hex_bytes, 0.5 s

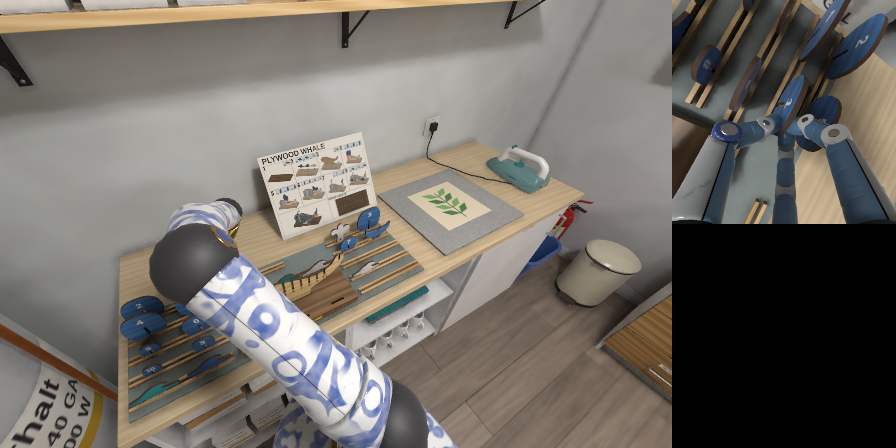R -362 630 419, -43 86 -26, -51 1 86, 0, tips 0 -10 146, 5 6 145, -5 6 144. Base. Camera 731, 0 68 74, 100 0 0

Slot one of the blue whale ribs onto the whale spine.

8F778457AAD47EF308BC9800800800800800800800800800800800800
